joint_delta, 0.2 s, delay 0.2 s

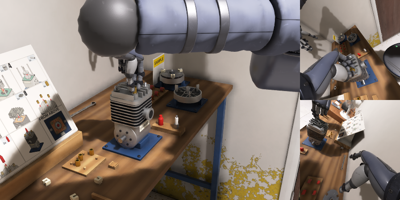R joints 107 57 -112 75 130 -61 -54, 600 -326 1092, 0 0 -100, 48 88 0, 96, tips 15 -12 123, 24 104 125, 7 106 125, -10 40 66, -21 39 59. L joints 95 34 -104 105 113 -47 -38, 446 12 1019, 1 1 -100, 14 99 1, 4, tips 15 -36 124, 24 -57 126, 6 -53 125, -10 -42 56, -22 -41 51. Torso joints 755. Base. Camera 176 841 1380, 24 -88 -42, -97 -25 -1

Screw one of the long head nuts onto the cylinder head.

R504499500499500496502500t500500500i500502499m500500500r500500500l500500500 L423367609290614136001496t499489496i498509496m500504498r500500500l501501501 T497 B500500500
